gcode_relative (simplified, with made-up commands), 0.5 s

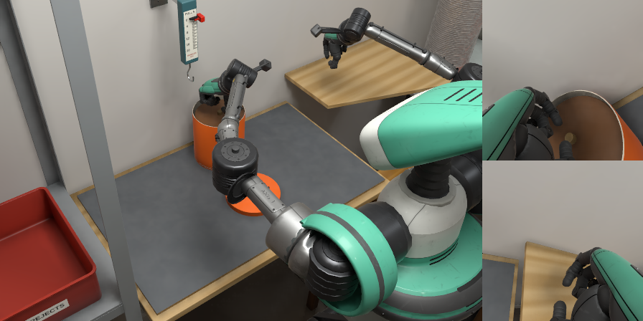R 599 -345 263, 4 -3 -100, 88 -48 5, 11, tips 17 29 106, 18 66 108, 6 43 74, -10 40 66, -22 39 60. L 689 -4 184, 5 0 -100, -100 -4 -5, 12, tips 17 -28 107, 18 -66 108, 6 -43 74, -10 -40 66, -22 -39 59. Base. Camera -295 696 1111, 57 -46 -68, -61 -79 3

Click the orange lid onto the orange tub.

T1 G91 G1 X0.0 Y0.0 Z0.0 A0.0 B0.0 C0.0 S10.8
T2 G91 G1 X-67.1 Y-23.0 Z23.0 A-0.1 B-0.1 C1.4 S12.0
